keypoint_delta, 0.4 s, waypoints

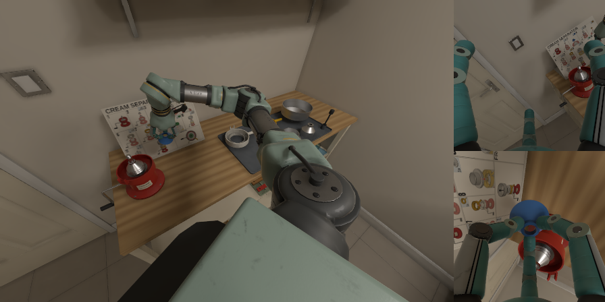R -261 406 503, -26 92 28, 19 34 -92, 21, tips 0 -17 146, 16 10 146, -17 10 146. L -442 100 29, -26 9 96, 96 -3 27, 142, tips 0 82 147, 71 -41 147, -71 -41 147. Base. Head -52 45. Camera 618, 0 71 70, 100 0 0

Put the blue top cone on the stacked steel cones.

R359444435551530421560505451t500508496i489494495m511493494 L499500499500500499500500499 B500500500 E500500
